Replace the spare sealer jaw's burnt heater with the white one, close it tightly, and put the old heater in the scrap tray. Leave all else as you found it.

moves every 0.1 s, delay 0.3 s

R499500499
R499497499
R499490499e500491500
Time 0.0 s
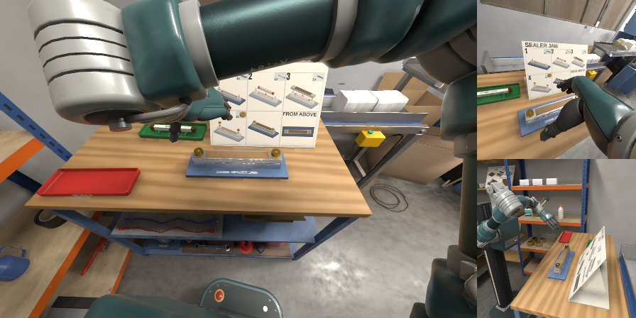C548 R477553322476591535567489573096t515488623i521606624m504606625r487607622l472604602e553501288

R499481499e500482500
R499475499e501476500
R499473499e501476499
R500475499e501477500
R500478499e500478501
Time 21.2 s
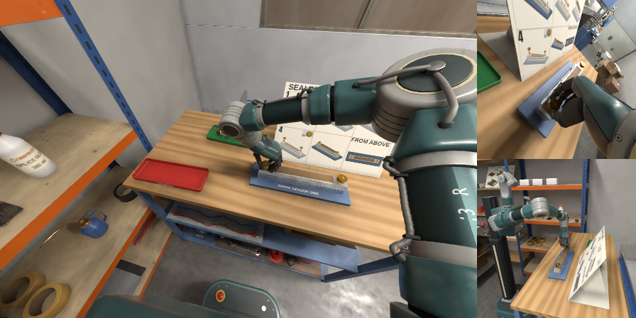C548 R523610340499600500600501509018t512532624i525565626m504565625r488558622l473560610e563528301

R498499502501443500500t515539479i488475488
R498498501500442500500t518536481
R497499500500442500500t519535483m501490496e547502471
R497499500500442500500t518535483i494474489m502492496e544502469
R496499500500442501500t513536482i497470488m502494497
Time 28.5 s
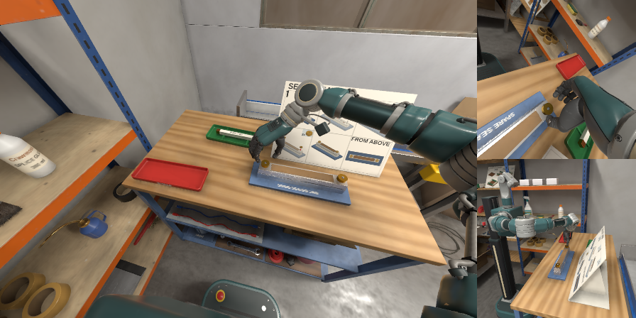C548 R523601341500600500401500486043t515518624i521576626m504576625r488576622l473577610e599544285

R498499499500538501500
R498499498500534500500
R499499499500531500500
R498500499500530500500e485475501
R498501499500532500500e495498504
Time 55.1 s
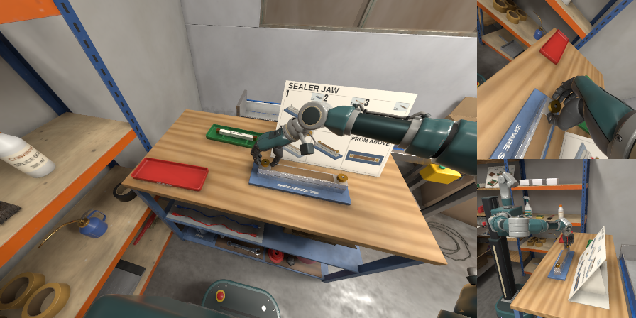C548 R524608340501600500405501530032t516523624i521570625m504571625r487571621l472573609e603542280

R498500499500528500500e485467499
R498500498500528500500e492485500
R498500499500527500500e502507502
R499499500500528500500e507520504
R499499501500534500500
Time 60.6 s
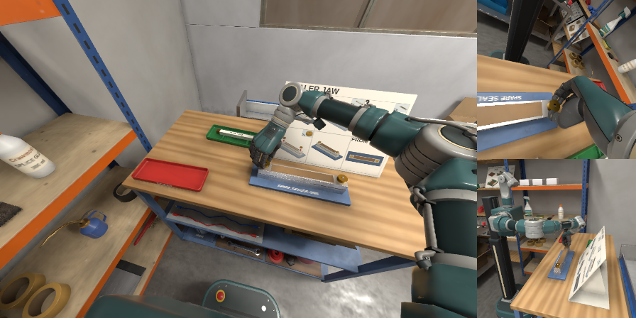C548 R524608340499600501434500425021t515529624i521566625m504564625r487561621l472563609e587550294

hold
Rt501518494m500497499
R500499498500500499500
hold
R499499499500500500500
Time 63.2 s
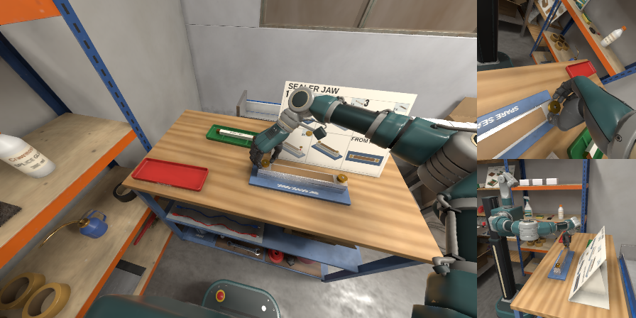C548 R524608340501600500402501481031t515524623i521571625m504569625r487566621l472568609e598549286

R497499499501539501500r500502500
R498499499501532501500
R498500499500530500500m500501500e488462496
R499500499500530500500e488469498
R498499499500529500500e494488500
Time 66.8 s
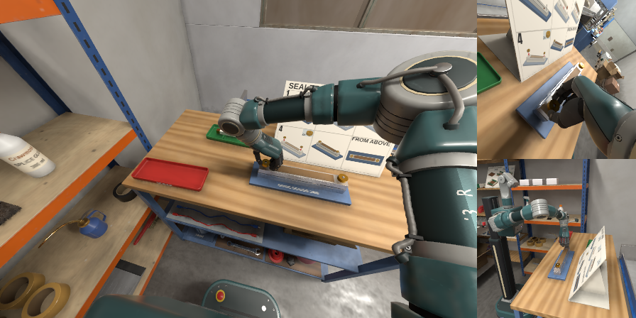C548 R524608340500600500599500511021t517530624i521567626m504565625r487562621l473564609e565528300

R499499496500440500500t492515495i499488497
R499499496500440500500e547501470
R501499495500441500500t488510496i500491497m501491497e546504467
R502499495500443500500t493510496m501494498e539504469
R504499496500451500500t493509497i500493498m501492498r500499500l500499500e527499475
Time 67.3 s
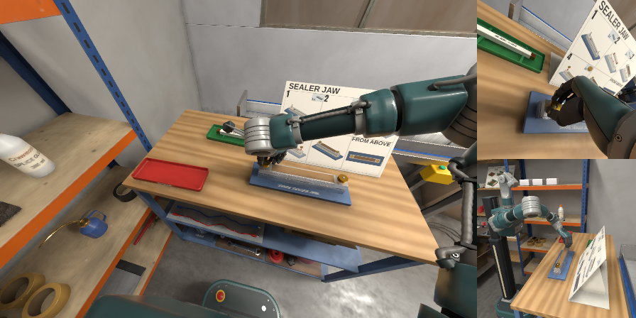C548 R523608340500600500546500589014t524535623i521563625m503566625r487560621l473562609e583523290

R505499498500461500500t493505498i499495499r500498500l500498500e515492482
R504500499500467500500t493503499e506492489
R504501500500470500500t493499501i500498500m500493498e506500493
R505501501500471500500t493496501i500501500m500494498e513517496
R505501502500472500500t493494502i500502501m500496499e516531499
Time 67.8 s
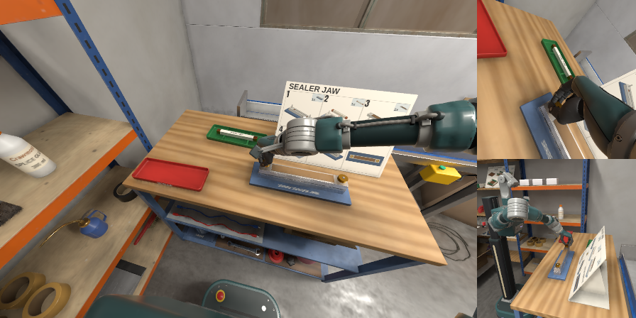C548 R522607339500600500458500591004t523543620i521558624m504567626r487560621l473561609e598523278

R505501502499472500500t493493502i500503501e515536501
R504501503499470500500t493492502i500503501
R503501503500465500500m500497499
R503501503500460500500t493495501i500502500
R501500502499454500500t495501500e487531521
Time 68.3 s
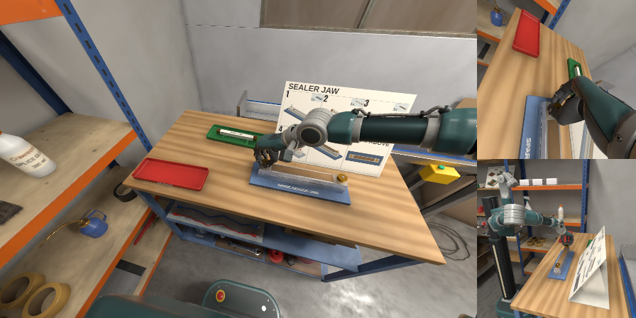C548 R523607340500600501419500558009t523539622i521559625m504566626r487559621l473560609e603531277

R500500502499447499500t496507499i500497499m500496499
R500500502500443499500t497512497i500494499m500495499r500499500e466518534
R499500502499441500500t497515495i500492498m501494498
R498499502499441500500t497512496i499493498e453507535
R497500502499440499500t496508497i499495498r500499500
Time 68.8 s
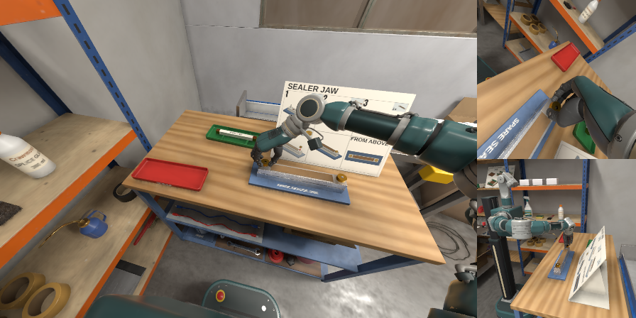C548 R524607340500600501401501488018t520531624i521562625m504566626r487558621l473560609e600547285

R496499501499445499500t495505499i499497499m500495499e454499525
R496499501499455499500t495504499m500496499e462496518
R496499500499469499500t495507498i500496499r500501500
Rt495507498i500496499
R495499499499495500500t494505498i500497499
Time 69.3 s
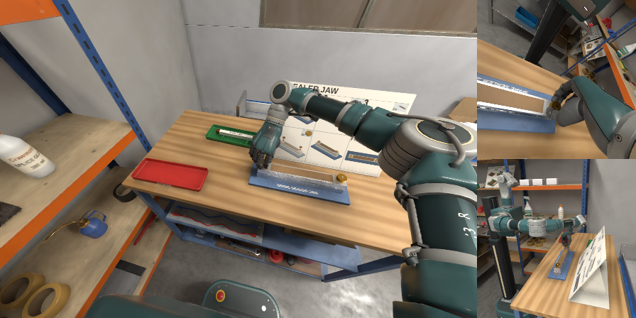C548 R524608340499600501457501410016t522532624i521562625m504566626r487557621l473560609e579550299

Rt494505499
R495500499500500500500t494504499i499498500
Rt495507498i499497499r500499500
Rt495508498
R499500499500500500500t495506498
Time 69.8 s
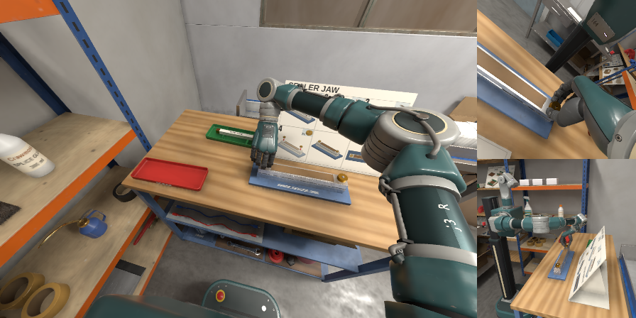C548 R524607340500600500484500401017t522532624i521562625m504566626r487558621l473560609e572548302

hold
Rr500501500
Rt497506498
R499500499500500500500
hold
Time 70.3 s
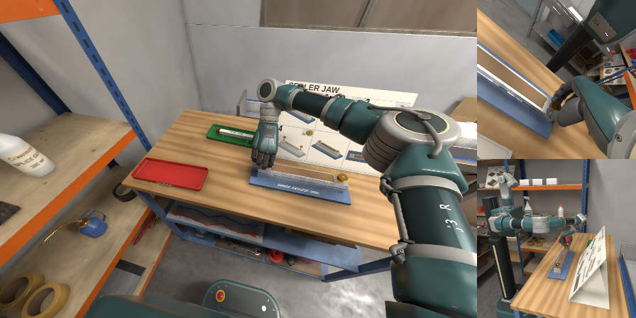C548 R525607340500600501484501401017t520532624i521562625m504566626r487557621l473560609e573548301

hold
hold
R499500499500500500500
Rt499506499
hold
hold
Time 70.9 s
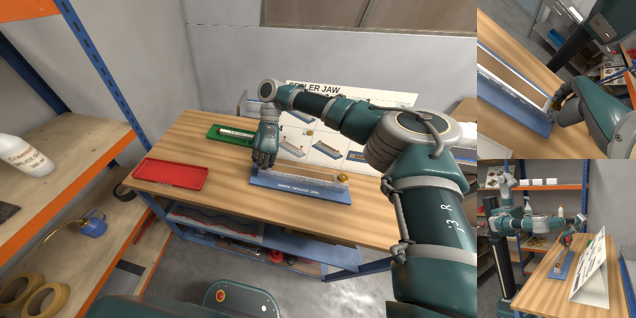C548 R525607340500600501485501401017t520532623i521562625m504567626r487558621l473560609e574548301

hold
R496499499499503500500t500504499i500499500m500498499
R493499499499507500500t500501500i500499500m500499500
R493499499499514500500t500499500i500501500m500501500r500501500l500501500
R495500499500522501500t498498500i500502500m500502500r500502500l500502500
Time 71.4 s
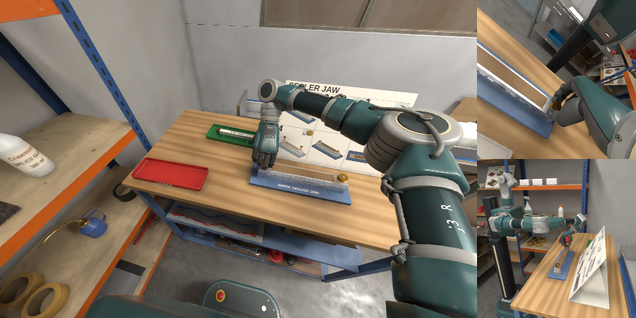C548 R525607340500600501485501401017t520532624i521562625m504567626r487558621l473560609e574548301

R497500498501536501500t497498500i500502500m500503500r500503500l500503500e526503489
R498500498501548501500t497498500i500502500m500503500r500504500l500504500e538500480
R498500498500555501500t496495500i500505500m500504500r500509500l500509500
R499500498500557501500t495494500i500506500m500502500r500510500l500510500e543495470
R498499498500557501500t494494500m500501499r500508500
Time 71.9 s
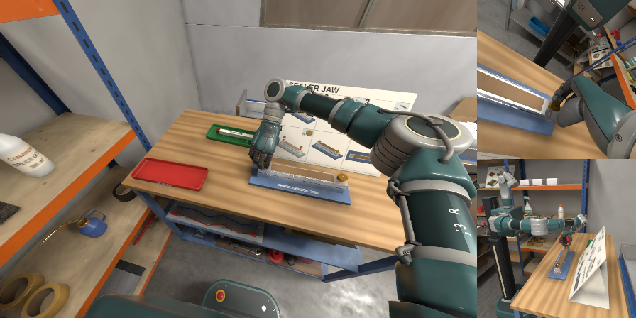C548 R524607340500600501455501411023t522529624i521565625m504568626r487560621l473562609e579550299

R499498498501557501500t496497500i500502500
R498499498501554501500t499500500e529483470
R498499499501551501500e519473475
R497499499500544502500e508465482
R498500499500537501500m500499500
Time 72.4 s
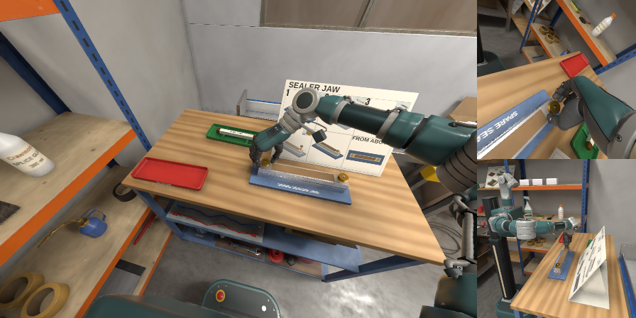C548 R524606340501600500401501487034t515522624i521571625m504571625r487571621l473573609e599546285

R499500499501532500500e490457493
R499500499501530500500
R498499498500529500500e482463499
R498500498499528500500e490484501
R499500499500527500500e501506502
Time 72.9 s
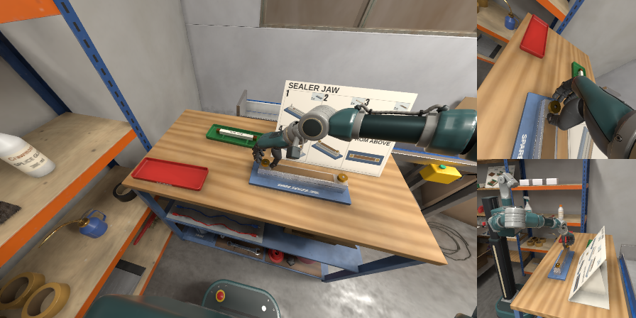C548 R523607340500600500418500557033t515523624i521571625m504571625r487571621l473573609e602529277

R499500500500527501500e508520504
R499499500500535500500e508532510
R499499501500547500500e494528520
R499499501501555500500
R498499501501557500500
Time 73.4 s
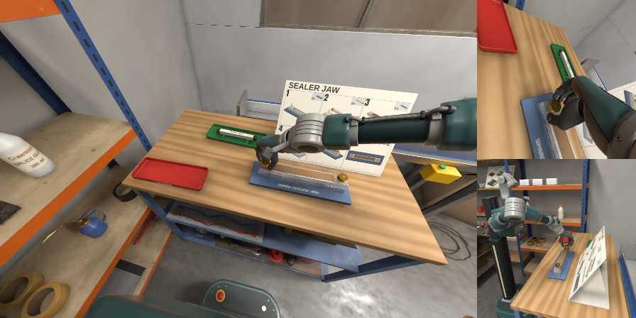C548 R523607340500600500453500588033t515523624i521571625m504571625r487571621l473573609e599523277

R498500500500557500500e457496532
R499500500500557500500
R499500500500557499500e452496527
R499500500499557499500
R499499500499557500500e460506520
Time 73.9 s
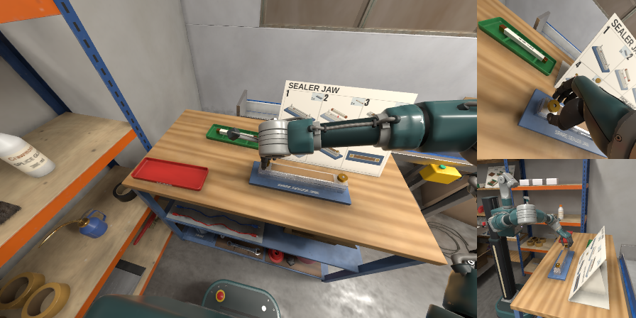C548 R523607340499600501548500588033t515523624i521571625m504571625r487571621l473573609e584529292

R499500499499557500500
R500500499499551500500e471503511
R499500499499542500500e475497507
R499499499500527500500
R498499499500512500500e493498501
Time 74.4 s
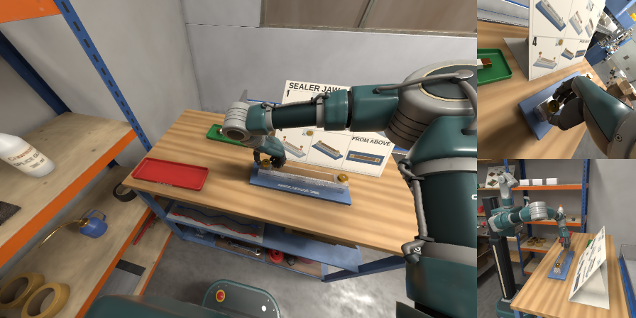C548 R524607340499600501598500518033t515523624i521571625m504571625r487571621l473573609e569532300

hold
R499499499
hold
Rt500504500i500496500m500496500r500497500l500496500
R499500499500499500500t500505500i500495500m500495500r500495500l500495500
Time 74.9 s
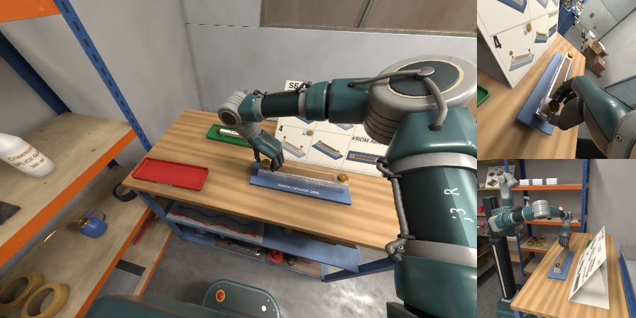C548 R524607340500600501597500476033t515523624i521571625m504571625r487571621l473573609e562530302

R499500499500498500500t500505500i500495500m500495500l500495500
R499500499500496500500t500504500i500495500m500496500r500495500l500496500
R499500499500494500500t500504499i500498499m500499499r500495500l500495500
R499500499500490500500t501511497i500494498m500498499
R499500499500484500500t501518494i499491497m500497498
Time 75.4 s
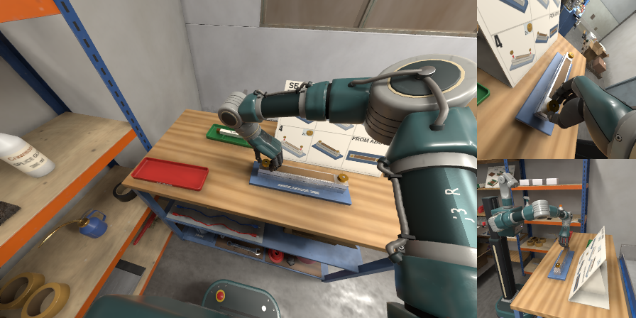C548 R524607340500600501598500478025t515527624i521567626m504566625r487566621l472568609e562530302

R499499499500475499500t501518494i499490497
R499499499500465499500t500518495i500489497m500496499r500499500l500499500e512488492
R499499499500453499500t499517495i500488497
R499499500500445500500t496516495i500487497
R499499499500441500500t493515495e538489479
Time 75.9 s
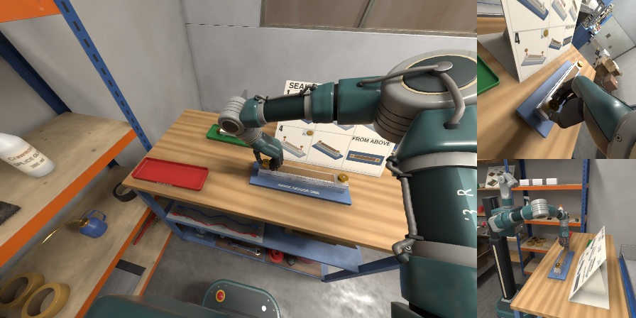C548 R524607340500600500600500507021t518530624i520567625m504564624r487562621l472563609e564529300

R499499497500441500500t492514495i500489497m501494498
R499499495500441500500t490514495e546497472
R500499495500441500500t487511496m501491497e548502469
R502499495500440500500t493513496i500491498m501493498r500498500l500498500e546505467
R503499495500443500500e539506469
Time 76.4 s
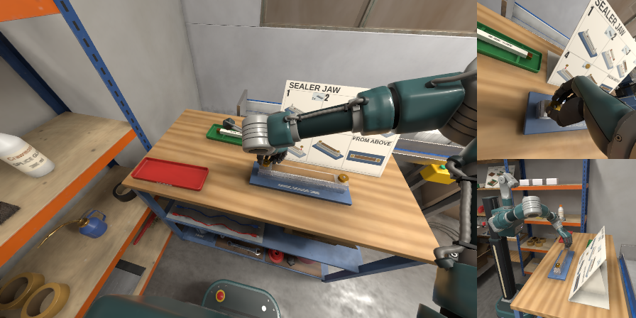C548 R523607340500600500552500586015t524535623i521564625m503566625r487561621l472563609e579523292

R505499496500453500500e524498476
R505500497500463500500t491500501i499495499r500498500l500498500e512493484
R504501498500468500500t490493503i499496499m500493498
R504500499500470500500t490489504i499498499m500494498e509505494
R504500499499471500500t490486505i499500500e514521497
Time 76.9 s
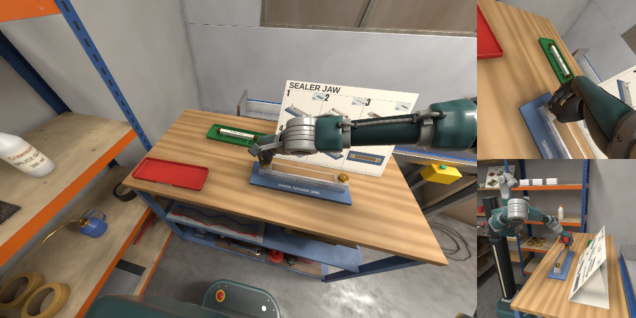C548 R523606340500600500462500592001t526548619i522561625m504567626r487559621l472561609e598523278

R504501500499472500500t491487504i500501500e516532499
R504502501499472500500t491488504m501496499e514536501
R505502501499469499500t490487504i500501500e509537505
R505502501499463499500e504538509
R505502501500459500500t490486505i500501501e497536514
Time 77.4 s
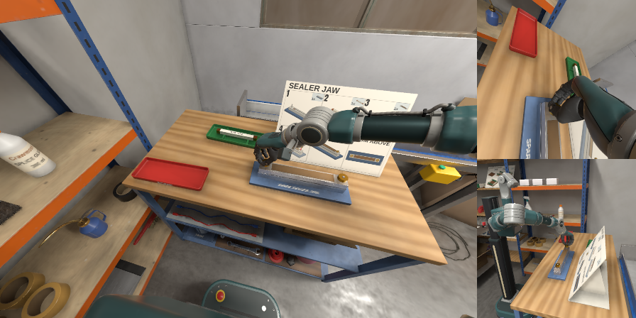C548 R523606340500600501421499561002t525545620i521561625m503565626r487558621l472559609e603527276

R505502502500453500500t489485505e487531521
R505502503499446499500i500501500e475525529
R504503504499442499500t490484506i500499500m500497500r500498500l500499500e464520536
R502503503499441499500e457513537
R500505500499440499500
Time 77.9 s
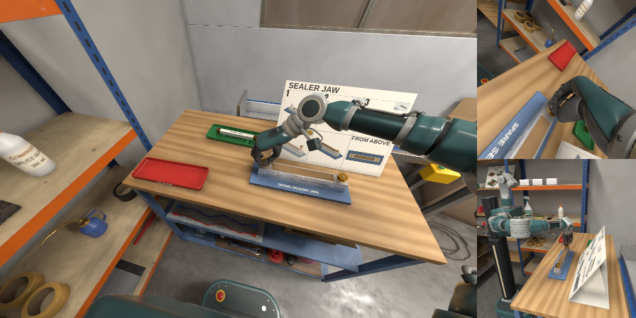C548 R523605340500600501400500495000t525549618i521562626m504563625r487558621l472559609e603544282

R500505500499440498500e451504530
R501505501499447498500e456502524
R501505501499457498500e465500517
R500505501499473499500
R499504501499488499500
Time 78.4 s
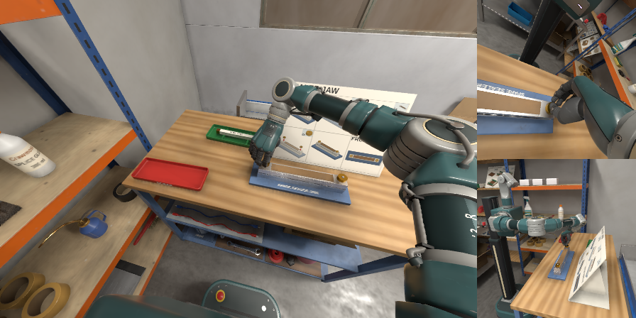C548 R524605340499600501460501408002t519545620i521562626m504561625r487556621l472558609e579549300

hold
hold
R499499500t496487504i500499500m500501500r500501500
R499493500t496483504i500503500m500505500r500507501l500506501e500492499
R499488500t497479503i500509500m500511500r500515501l500512501e500490499
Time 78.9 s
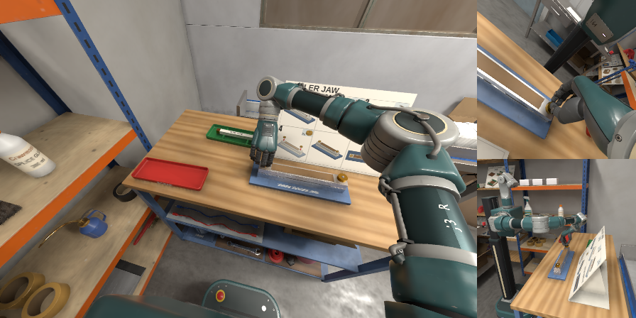C548 R524605340499600501484501401002t519545620i521562626m504561626r487556621l472558609e573549302

R499486498t499483501i500513500m500513500r500513500l500517500e500493500
Rr500512499l500513499
R499497498r500508499l500509499
Rr500505500
hold
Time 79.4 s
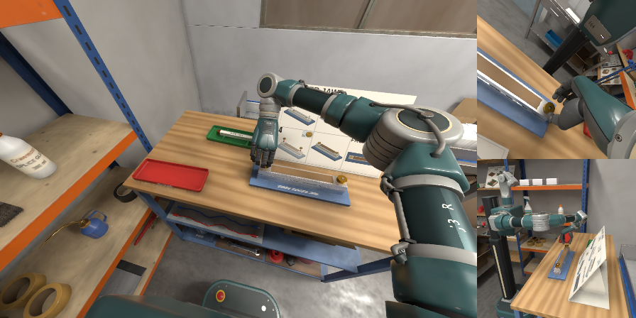C548 R524603340500600500483500401035t515522624i521572626m504573626r487569622l472572610e573547301

hold
R499499499
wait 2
R499507500t500503500i500498500m500499500r500497500l500496500
R499514501500499500500t501509499i500494499m500497499
R498517501t500503500i500497500m500499500
R498514500t500509498i500494499m500497499
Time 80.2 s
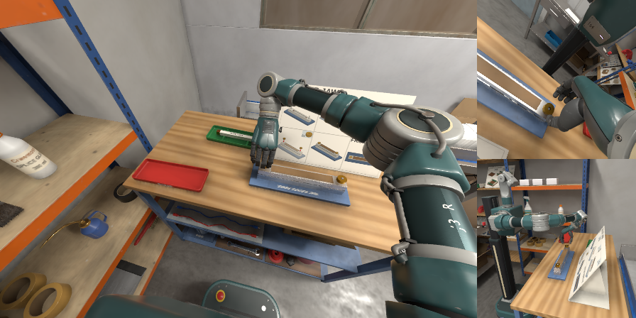C548 R524603340500600500483500401042t515518624i521575626m504575626r487576622l472578609e573547301

R499509499t499498500i500501500m500499500
hold
Rt500495501
hold
hold
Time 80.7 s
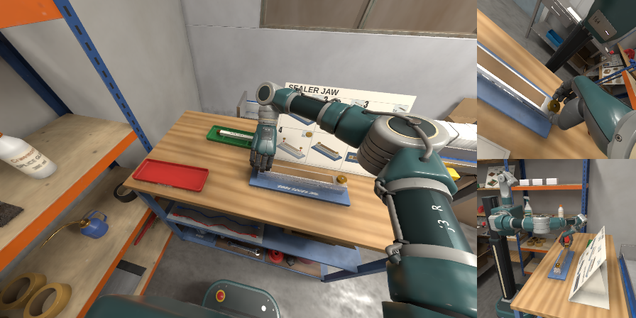C548 R524610340500600500484500401031t515525623i521570625m504572625r487573622l472574609e573551302

Rt500505500i500495500m500495500r500495500l500494500
Rt500505500m500490500
Rm500495500r500495500
Rt500504500i500495500m500495500r500495500l501495500
Rt500504500m500501500r500495500
Rt500501500i500499500m500499500r500495500l500496500
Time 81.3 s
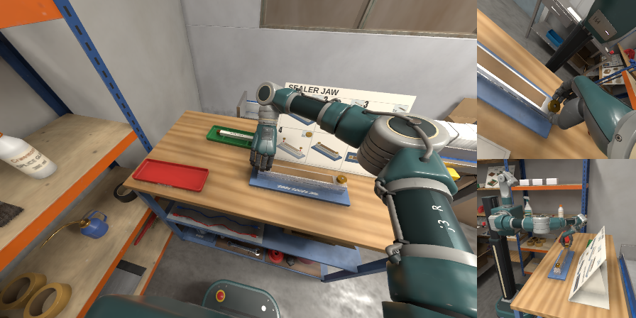C548 R524609340500600500484500401026t515526624i521568625m504566625r487569622l472569609e573551302

Rt501507498i500497499m500498499r500496500l500497500
Rt501515495i500493497m500495498
Rt502519494i500490497m500495498
Rm500495498
Ri499489497m500494498r500499500l500499500
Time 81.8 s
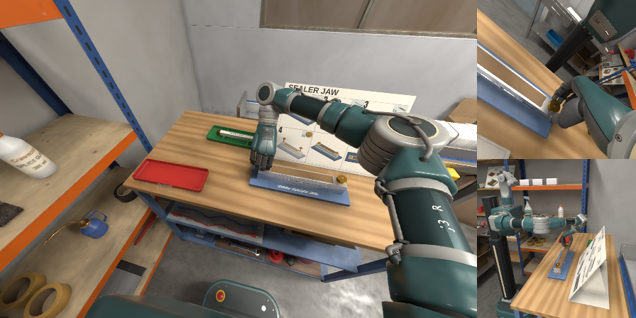C548 R524609340500600500484500401023t515528624i521566625m504565625r487562622l472564609e573551302

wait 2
Rt502518495
R499498499
R499491499t502517495m501495499
R499484498500501499500
R503477492500507499500t502516495i500490497e510487495
R508478484500515500500i500492498m500495498r500501500e525485487
R517489472500527501500t500503499m500497499r500503500l500503500
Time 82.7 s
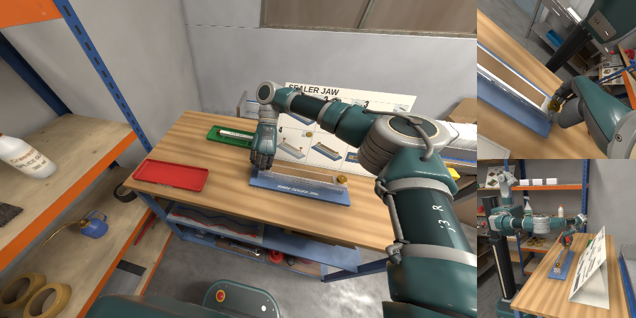C548 R524608340500600500484500401021t515529624i521566625m504565625r487560622l473562609e573551301

R523499464500536501500t498486505i500508503m500503502
R518502472500527500500t499489504i500506502m500503501
R506501487500512500500t499489504i500505502m500504501
hold
Rm500501501
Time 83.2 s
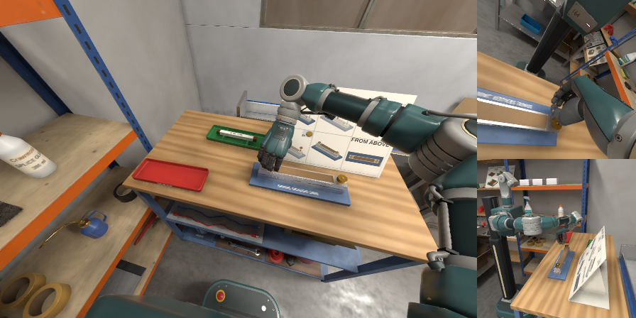C548 R532601329500600500447500415007t516538622i521560624m504560625r487563622l473565609e589546292

hold
hold
R499499499t500496500i500504500m500504500r500504500l500504500
Rt500490500i500510500m500509500r500510500l500510500
Rt500488500i500512500m500512500r500512500l500512500
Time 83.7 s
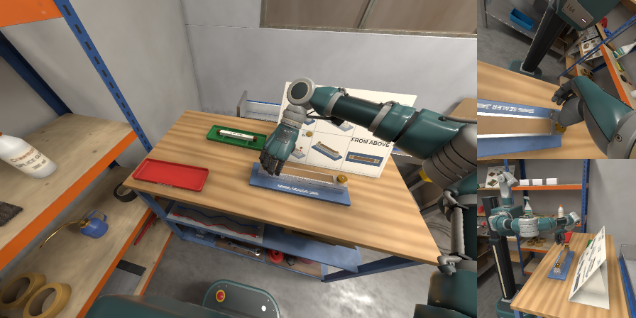C548 R532601328500600500444500417016t515531624i521563625m504563626r487563622l473565609e594546289

hold
Rt500495500
hold
hold
hold
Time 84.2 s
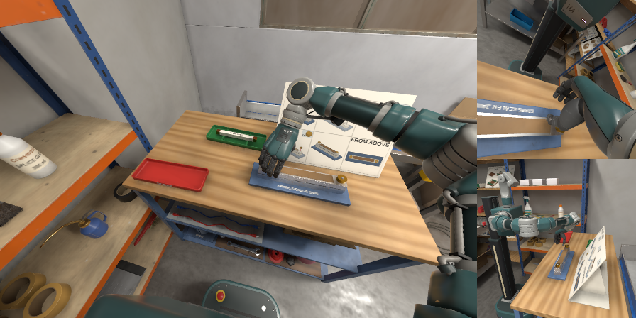C548 R532601328500600500444500417040t515520624i521575625m504575626r487575622l472577609e594546289

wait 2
R499500499500503500500
R498500500500510500500
R497500501500520500500
R496500502500531500500e517500485
R496500503500539500500e522498479
R496500504501543500500e523494476
R496500504501545500500e523494474
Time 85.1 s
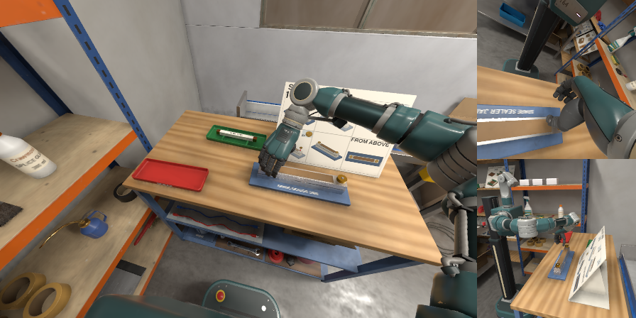C548 R531601329500600500433500426042t515518624i521575625m504575626r487576622l472578609e596547287

R495499504501545501500e521492474
R495499504501545501500e517488476
R495500504501545501500e512482479
R495500503500544501500e507478483
R495499503500541501500e501470487
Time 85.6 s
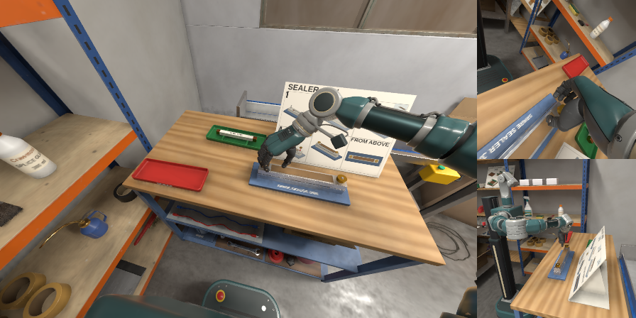C548 R530602331501600500401501489042t515518624i521575625m504575626r487576622l473578609e607544276

R495499503501538500500e493463493
R495499503501535500500e489467498
R496500502500533500500e492481501
R497500502500533500500e493492505
R497500503500536500500
